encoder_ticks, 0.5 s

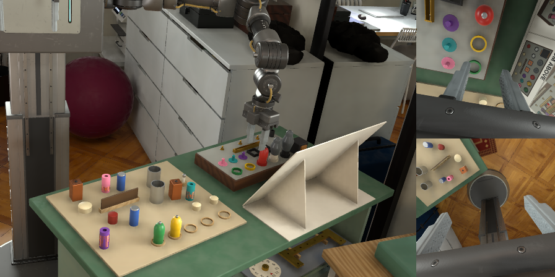R joints 130 11 -86 112 -84 41 -165, 383 -53 509, 0 0 -100, 0 -100 0, 110. L joints 94 77 -116 90 -68 1 32, 397 611 151, 0 0 -100, 94 34 0, 45. Torso joints 894. Base. Camera 1734 -133 925, -82 35 -46, 34 93 12
3530,2170,1069,3326,1095,2511,175,110,3121,2929,725,3070,1275,2058,2416,45,894,0,0,2048

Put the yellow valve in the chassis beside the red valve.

3529,2170,1069,3327,1095,2511,175,110,3086,2768,767,3094,1266,2045,2600,45,894,0,0,2048
